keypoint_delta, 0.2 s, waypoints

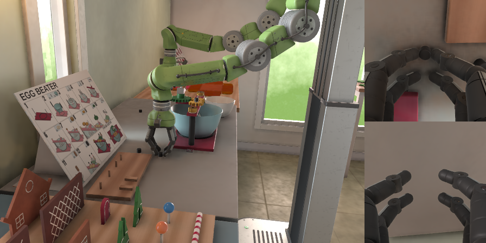R -55 317 1580, 0 100 0, -27 0 -96, 35, tips 18 -26 146, 18 26 147, -18 26 147, -18 -26 147. L -60 433 1016, 0 100 0, -99 0 14, 13, tips 18 14 147, 18 -15 147, -18 -13 147, -18 13 147. Base. Camera 1269, 1 31 95, 100 -3 0

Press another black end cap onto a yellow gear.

R501500500500500504497500495t500499500i500500500m500500500r500500500 L500500500505500499496500501t500501500i500501500m500505500r500494500 B501500500
